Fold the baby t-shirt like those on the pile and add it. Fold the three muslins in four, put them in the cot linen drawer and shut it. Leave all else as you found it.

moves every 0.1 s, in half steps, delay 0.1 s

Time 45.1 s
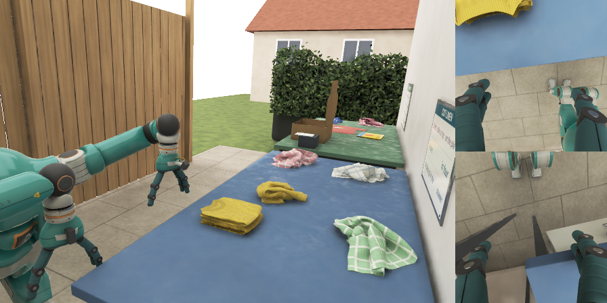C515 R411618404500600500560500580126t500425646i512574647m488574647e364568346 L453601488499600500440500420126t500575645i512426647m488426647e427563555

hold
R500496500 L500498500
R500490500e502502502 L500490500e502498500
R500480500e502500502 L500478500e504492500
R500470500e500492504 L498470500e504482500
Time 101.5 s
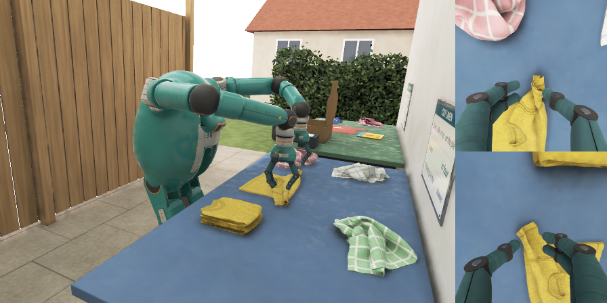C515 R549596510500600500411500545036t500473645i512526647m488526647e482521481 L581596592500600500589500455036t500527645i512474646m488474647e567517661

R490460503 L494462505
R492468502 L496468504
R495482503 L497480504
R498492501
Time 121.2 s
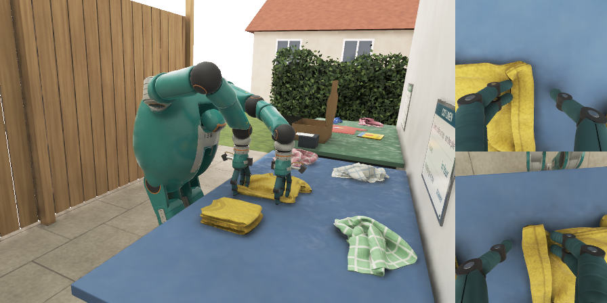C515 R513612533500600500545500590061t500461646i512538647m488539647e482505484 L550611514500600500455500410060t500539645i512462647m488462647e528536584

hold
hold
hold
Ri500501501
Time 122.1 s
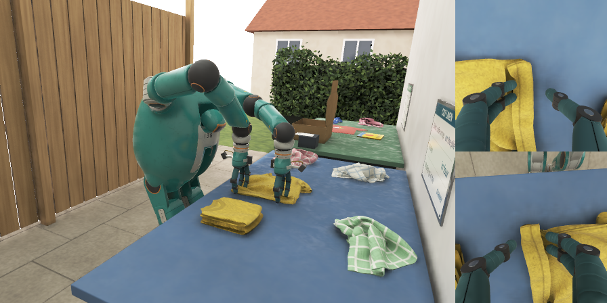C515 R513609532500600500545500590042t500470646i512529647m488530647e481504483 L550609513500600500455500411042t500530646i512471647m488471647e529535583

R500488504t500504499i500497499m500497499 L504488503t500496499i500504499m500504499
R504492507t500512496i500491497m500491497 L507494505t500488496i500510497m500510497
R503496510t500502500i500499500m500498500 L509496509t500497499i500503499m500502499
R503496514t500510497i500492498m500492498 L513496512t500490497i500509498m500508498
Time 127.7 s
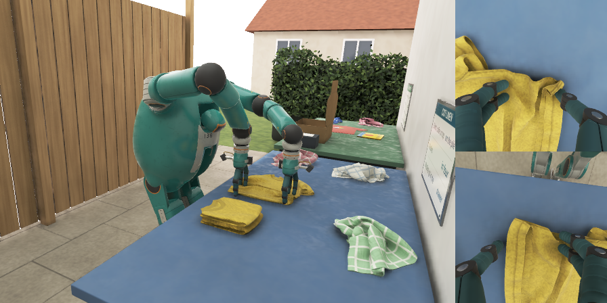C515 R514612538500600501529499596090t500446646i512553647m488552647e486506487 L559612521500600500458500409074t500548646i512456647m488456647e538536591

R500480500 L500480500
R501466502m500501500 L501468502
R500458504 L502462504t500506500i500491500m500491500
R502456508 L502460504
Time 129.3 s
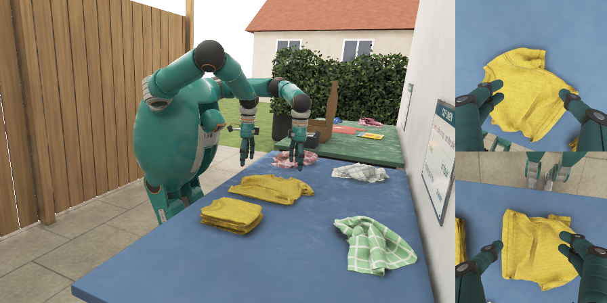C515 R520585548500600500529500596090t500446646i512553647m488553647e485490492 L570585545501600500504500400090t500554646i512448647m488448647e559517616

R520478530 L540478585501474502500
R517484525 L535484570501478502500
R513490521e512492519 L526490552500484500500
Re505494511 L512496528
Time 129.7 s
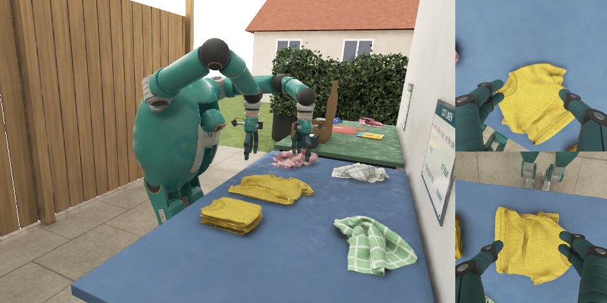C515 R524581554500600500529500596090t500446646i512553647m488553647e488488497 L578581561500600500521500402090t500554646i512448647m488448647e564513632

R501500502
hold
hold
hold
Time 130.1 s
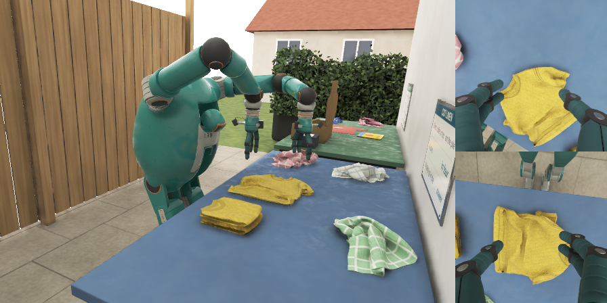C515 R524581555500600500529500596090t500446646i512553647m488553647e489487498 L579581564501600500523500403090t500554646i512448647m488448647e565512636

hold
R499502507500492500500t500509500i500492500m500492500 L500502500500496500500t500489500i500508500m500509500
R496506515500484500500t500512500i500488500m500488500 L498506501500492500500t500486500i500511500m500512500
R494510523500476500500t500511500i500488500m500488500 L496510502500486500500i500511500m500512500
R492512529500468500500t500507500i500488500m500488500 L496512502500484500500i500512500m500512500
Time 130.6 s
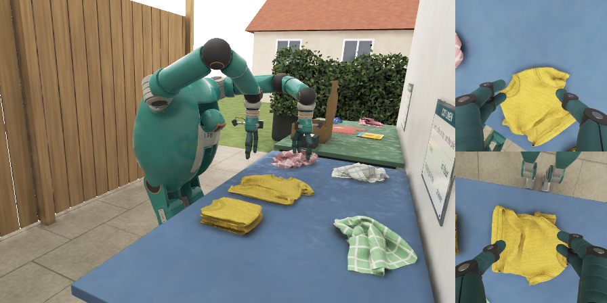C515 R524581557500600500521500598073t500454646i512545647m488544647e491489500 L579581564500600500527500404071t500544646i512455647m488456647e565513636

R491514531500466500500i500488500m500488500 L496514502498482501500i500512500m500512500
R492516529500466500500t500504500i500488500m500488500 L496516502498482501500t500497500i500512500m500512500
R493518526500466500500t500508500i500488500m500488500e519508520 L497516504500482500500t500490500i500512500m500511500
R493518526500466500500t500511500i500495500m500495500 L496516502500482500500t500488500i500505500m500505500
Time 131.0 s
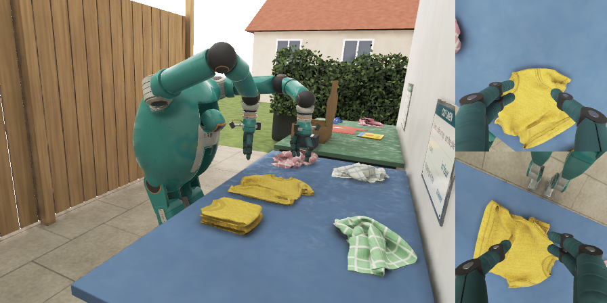C515 R522585563500600500495500600054t500460646i512531647m488531647e495491504 L578585564500600500540500408053t500539646i512468647m488469647e565514636

R495518525500466500500t500512500i500495500m500495500 L496518502500482500500t500488500i500505500m500505500
R494518523500466500500t500503499i500497499m500497499 L496518502500482500500t500494499i500506499m500506499
R495520521500466500500t500509498i500489498m500490498 L496520502500482500500t500496500i500503500m500502500
R495520521500466500500t500503499i500498499m500498499 L498520501500482500500t500492498i500505499m500505499
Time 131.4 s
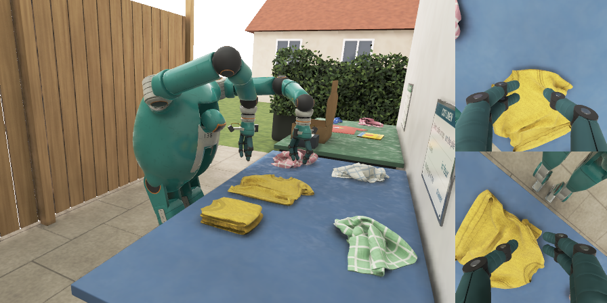C515 R521588568500600500473500596038t500471646i512526647m488525647e498493507 L577588565500600500551500414036t500527646i512474647m488475647e565516636

R496522518500468500500t500511498i500494499m500494499 L498520501500482500500t500499500i500499500m500499500
R495522516500468500500t500500501i500504501m500504501e513512516 L498520501499482498500
R496522513500466500500e513510516 L498522501497482499500
R497522513500466500500 L498522501498482501500
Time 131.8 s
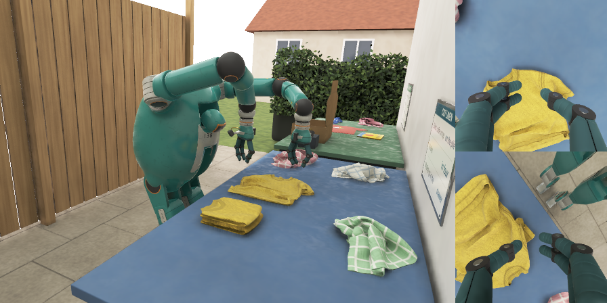C515 R519593573500600500446500584027t500477645i512522646m488521646e502497511 L577593565500600500564500423031t500525645i512476646m488477646e566518636

R496524511500466500500 L498526501500482500500
R498524510500466500500 L499522498500482500500
R499524507500466500500 L498524501500482500500
R498524505500468500500 L499524503500484500500
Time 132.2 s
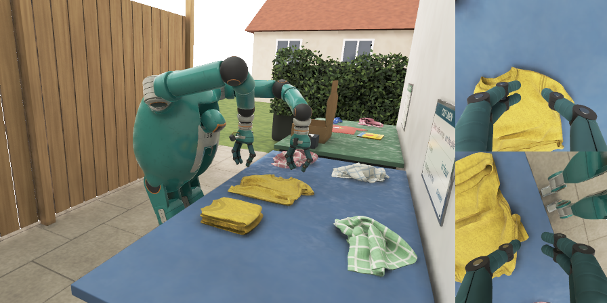C515 R519598575500600500429500570033t500475645i512524646m488524646e504501512 L577598565500600500573500431033t500526645i512476646m488476646e566520636

R499524503500474500500 L501524502500486500500
R500526500500480500500 L500526500500490500500
R500528500500488500500 L499528498500494500500
R500530500 L500528500
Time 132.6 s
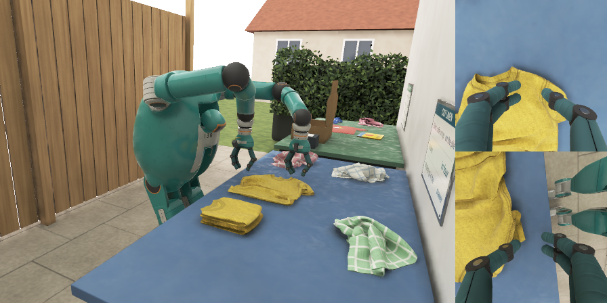C515 R519604575500600500415500553033t500475645i512524646m488524646e506506513 L576604565500600501580501440033t500526645i512476646m488476646e566524635

R500530500 L500530500
R502530499e506514508 L500530500
R500526500 L500526500
R500518500 L500518500
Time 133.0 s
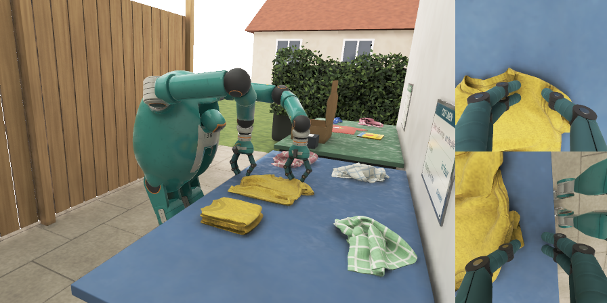C515 R519611575500600500415500552033t500475645i512524646m488524646e507510515 L576610565500600501581501441033t500526645i512476646m488476646e565528634

R500510500 L500510500
Le499494498
hold
Lm500499501
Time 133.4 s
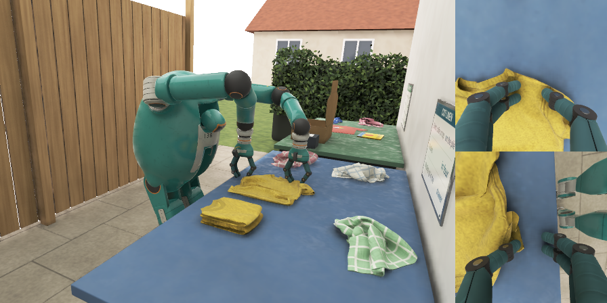C515 R519612576500600500415500552033t500475645i512524646m488524646e507511515 L576612565500600501580501441033t500526645i512476646m488476646e565528634

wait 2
R500502500 L500504500t500495500i500504500m500504500
R500504500 L500506500
R500504500500500500500 Lt500495500i500504500m500505500
Lt500495500i500504500m500504500
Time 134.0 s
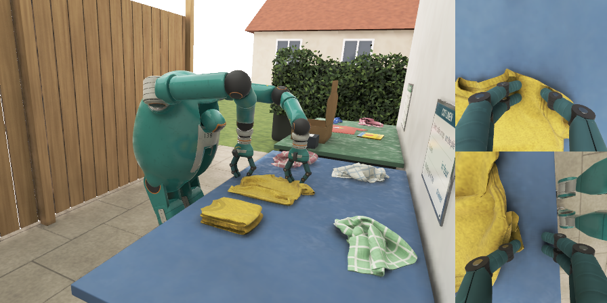C515 R519612576500600500415500552033t500475645i512524646m488524646e507511515 L576612565500600500580501441026t500522645i512478646m488479646e565528633

Lt500495500i500504500m500504500
Lt500495500i500504500m500504500
Rt500499501 Lt500495500i500504500
Lt500495500i500504500m500504500
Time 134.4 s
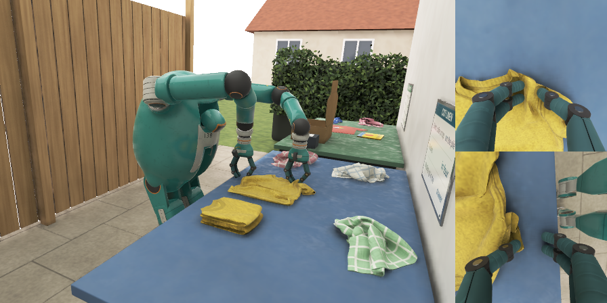C515 R519613576500600500415500552033t500475645i512524646m488524646e507511515 L576612565500600500580500441017t500517645i512483646m488483646e565528633

Lt500495500i500504500
Lt500495500i500504500m500503500
Lt500495500i500504500m500503500
Lt500496500i500504500
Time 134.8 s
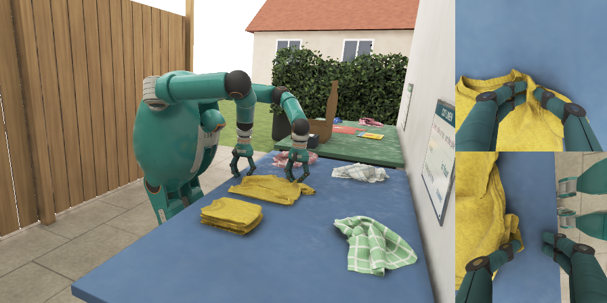C515 R519612576501600500415500552033t500475645i512524646m488524646e507511515 L576612565500600500580500441009t500512645i512486646m488486646e565528633

Lt500496500i500504500m500503500
Lt500496500i500504500m500503500
Lt500495500i500504500m500503501
L501506502500500500500t500495500i500505500m500504501
Lt500500499i500505500m500504500
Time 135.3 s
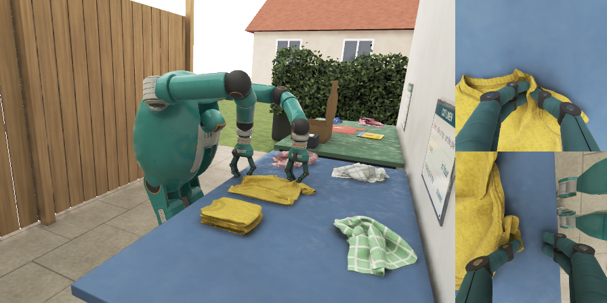C515 R519612576501600500415501552033t500475646i512524646m488524646e507511515 L576612565500600500580500441001t500507646i512490647m488489646e565528633

Rt500498500 L504504503t500501499i500506499m500506499
L507498501i500507499m500506499
L515492495i500507500m500506500
L521488492i500507499m500505500
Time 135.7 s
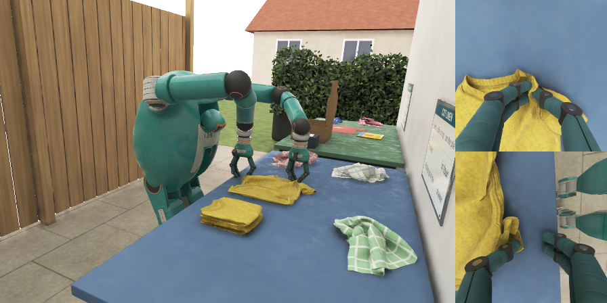C515 R519613576500600500415500552033t500474645i512525646m488524646e507511515 L578611564500600500580500441000t500510646i512494648m488493647e565528633

L521490492m500506500
L522494491t500496499m500503499
Rt500498501 L524498490t500486494i500512495m500510495
L526500489t500477488i500518490m500516491
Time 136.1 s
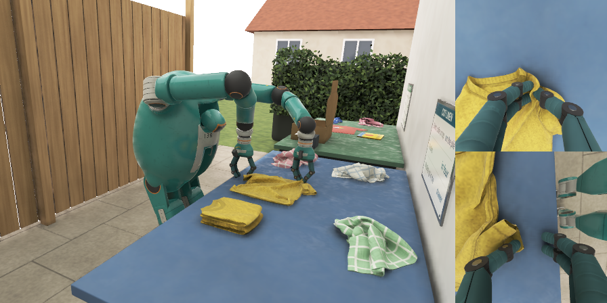C515 R519613576500600500415500552033t500474645i512525646m488524646e507511515 L582610563500600500580500441000t500511647i512496648m488495648e565528631

L526500489t500473485i500522488m500520489
L528500488
L524500490
L519502493m500518490
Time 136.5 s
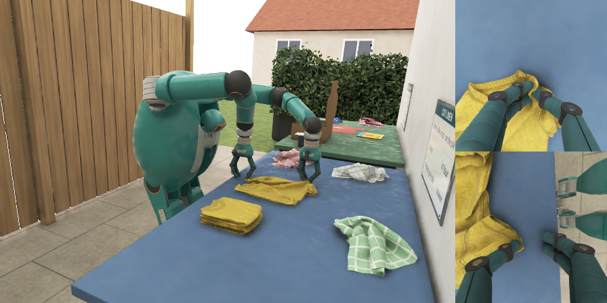C515 R519612576500600500415500552033t500474645i512525646m488524646e507511515 L588610560500600500580500441000t500510646i512497648m488496647e563529627

Rt500499501 L512502496
hold
hold
hold
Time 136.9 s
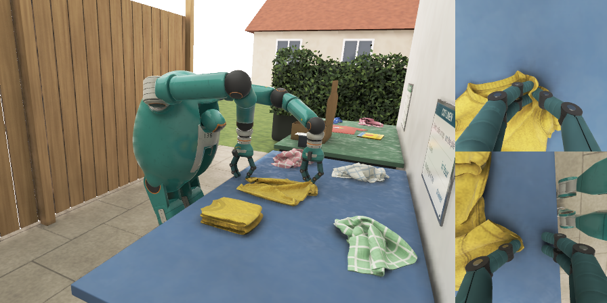C515 R519612576500600500415500552033t500474646i512525646m488524646e507511515 L590610560500600500580500441000t500510646i512497648m488496647e563530626

hold
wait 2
R499494498t500498501
R499486498
R502474499
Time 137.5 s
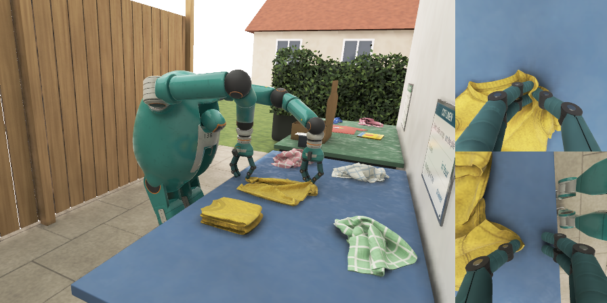C515 R519611575500600500415500552034t500473646i512525646m488524646e507510515 L590610560500600500580500441000t500510646i512497648m488496647e563530626

R504466498t500501499
R510466497500494500500 L500500500
R515470495500488500500
R528474493500482500500
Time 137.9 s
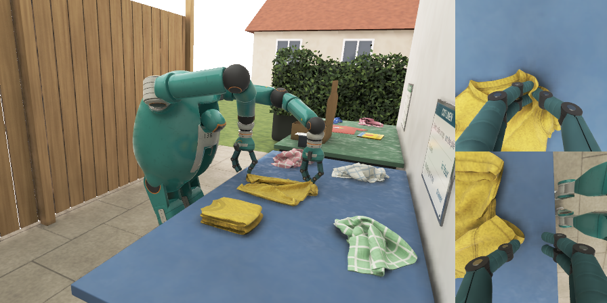C515 R520605575500600500413500550034t500474646i512525646m488524646e506506514 L590610560500600500580500441000t500510646i512497648m488496647e563530626

R541474488500480500500
R557476485500478500500
R569478481500478500500e500498500
R581480479500478500500e503504505
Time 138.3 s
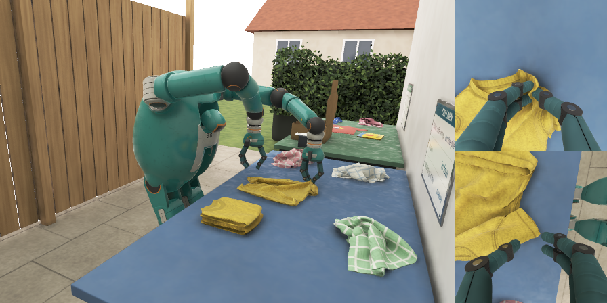C515 R531599572500600500407500536033t500474645i512525646m488524646e504504512 L590610560500600500580500441000t500510646i512497648m488496647e563530626

R586480479500478500500e506512508
R575486480500482500500e507516510
R555494486500488500500e509516509
R530496492500494500500e505506506
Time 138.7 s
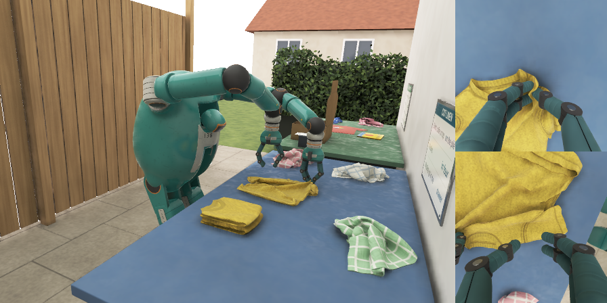C515 R549595567500600500402500521033t500474645i512525646m488524646e506507514 L590610560500600500580500441000t500510646i512497648m488496647e563530626

R510500497
hold
hold
R509510504
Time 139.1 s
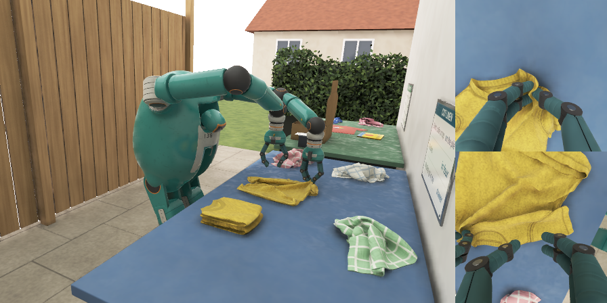C515 R550595567500600500402500520033t500474645i512525646m488524646e506507514 L590610560500600500580500441000t500510646i512497648m488496647e563530626

R518520509500502500500
R526530512500504500500
R530536512499506498500
R528538511499506498500
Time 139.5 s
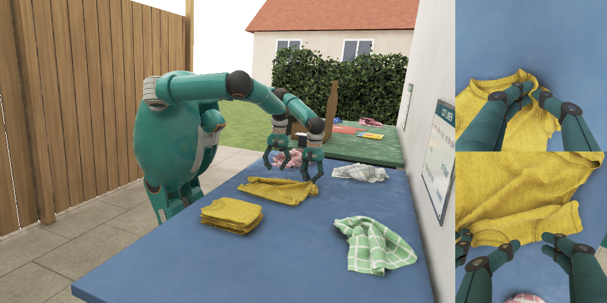C515 R556601569500600500403500523033t500474645i512525646m488524646e509513519 L590610560500600500580500441000t500510646i512497648m488496647e563530626

R520534508500504500500
R512532505
R507530501500502500500
R503528501
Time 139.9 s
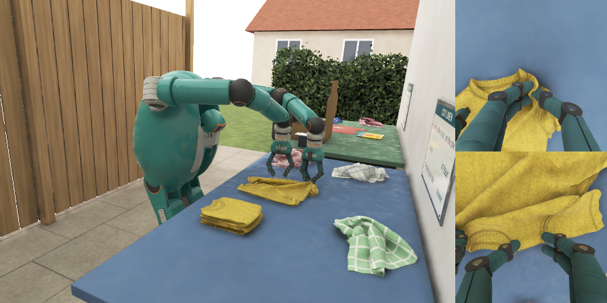C515 R559609570499600500403499525033t500474645i512525646m488524646e511519522 L590610560500600500580500441000t500510646i512497648m488496647e563530626

R503524501
R503518501
R501512502
R500506500
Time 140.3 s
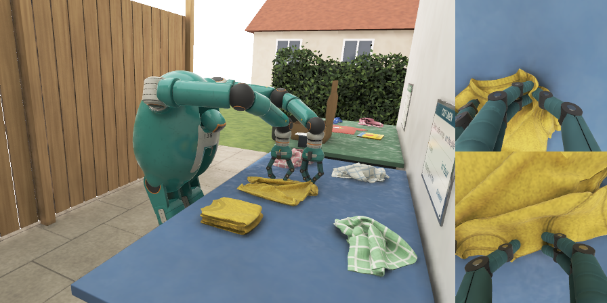C515 R559612571500600500403500525033t500474645i512525646m488524646e511522523 L590610560500600500580500441000t500510646i512497648m488496647e563530626

Re499494503
R500502500
Rt500501500
hold
